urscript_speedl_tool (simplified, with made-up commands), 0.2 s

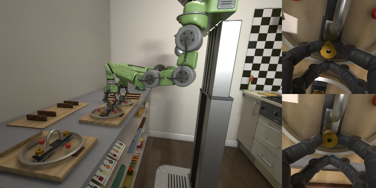R -151 285 1142, 0 100 1, -100 0 0, 16, tips 18 -15 145, 18 17 146, -18 5 145, -18 -4 145. L -199 286 901, 0 100 0, -100 0 1, 12, tips 19 13 145, 18 -15 145, -18 -4 146, -18 5 145. Base. Camera 344, 1 22 98, 100 -3 0

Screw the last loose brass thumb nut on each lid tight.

right: speedl(in_tool([0.001, -0.013, -0.004, 0.00, 0.03, 0.70]), a=5)
right: rq_move(254)
right: set_thumb([0.000, 0.000, 0.000])
right: set_index([0.000, 0.000, 0.000])
right: set_middle([0.000, 0.000, 0.000])
right: set_ring([0.000, 0.000, 0.000])
left: speedl(in_tool([0.001, -0.017, 0.001, 0.01, 0.01, 0.70]), a=5)
left: rq_move(255)
left: set_thumb([0.000, 0.000, 0.000])
left: set_index([0.000, 0.000, 0.000])
left: set_middle([0.000, 0.000, 0.000])
left: set_ring([0.000, 0.000, 0.000])
set_base([0.000, 0.000, 0.00])
